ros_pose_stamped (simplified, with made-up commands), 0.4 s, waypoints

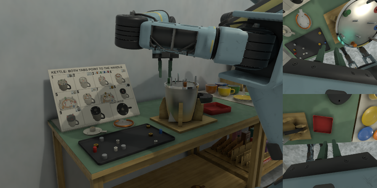R 393 -329 297, -1 0 -100, 1 -100 0, 16. L 457 121 250, -1 0 -100, -72 -69 1, 29. Base. Camera -159 874 395, 69 -68 -23, -70 -71 0
right_pose: {position: {x: 0.3931, y: -0.3289, z: 0.2970}, orientation: {x: -1.000, y: -0.003, z: 0.006, w: 0.001}}
right_gripper: {position: 0.0159}
left_pose: {position: {x: 0.4574, y: 0.1207, z: 0.2497}, orientation: {x: 0.919, y: -0.394, z: -0.005, w: 0.003}}
left_gripper: {position: 0.0290}
base: {forward: 0.0000, left: 0.0000, turn_left: 0.000}

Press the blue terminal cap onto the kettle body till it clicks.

right_pose: {position: {x: 0.3930, y: -0.3290, z: 0.2967}, orientation: {x: -1.000, y: -0.003, z: 0.006, w: 0.000}}
left_pose: {position: {x: 0.4274, y: 0.1730, z: 0.1632}, orientation: {x: 0.988, y: -0.157, z: -0.006, w: 0.002}}
